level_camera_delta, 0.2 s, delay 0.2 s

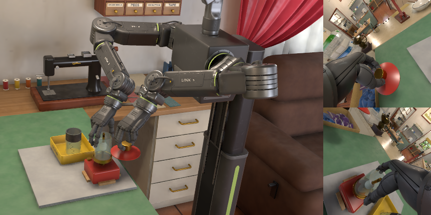R -119 774 1348, 0 100 0, -59 0 -81, 78, tips 13 -6 105, 20 85 105, 5 84 105, -8 33 53, -18 32 48. L -32 670 1151, 0 100 0, 72 0 69, 25, tips 13 -20 105, 20 -58 105, 5 -57 106, -9 -36 47, -18 -35 43. Base. Camera 1793, 5 42 90, 99 -11 0

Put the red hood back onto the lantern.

R500491500t500501500i500500500m500500500r500501501l500500502 L500500500500500500485t501486497i499508498m500506497r500500500l501501501 B500500500
